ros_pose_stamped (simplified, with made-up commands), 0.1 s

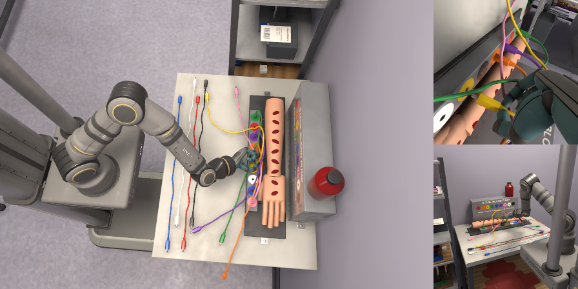R 592 84 906, 87 -15 -47, 17 99 -1, 0, tips 14 31 91, 16 45 92, 6 38 53. Base. Camera 483 -229 1901, -4 35 -94, 100 8 -1
pose: {position: {x: 0.5920, y: 0.0844, z: 0.9060}, orientation: {x: 0.071, y: 0.853, z: -0.046, w: 0.515}}
gripper: {position: 0.0000}
thumb: {thumb_x: 0.0135, thumb_y: 0.0307, thumb_z: 0.0909}
index: {index_x: 0.0159, index_y: 0.0453, index_z: 0.0917}
middle: {middle_x: 0.0057, middle_y: 0.0381, middle_z: 0.0527}
base: {forward: 0.0000, left: 0.0000, turn_left: 0.000}

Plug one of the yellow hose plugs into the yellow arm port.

pose: {position: {x: 0.5946, y: 0.0883, z: 0.8967}, orientation: {x: 0.071, y: 0.853, z: -0.046, w: 0.514}}
thumb: {thumb_x: 0.0150, thumb_y: 0.0361, thumb_z: 0.0884}
index: {index_x: 0.0167, index_y: 0.0407, index_z: 0.0892}
base: {forward: -0.0001, left: 0.0000, turn_left: 0.000}
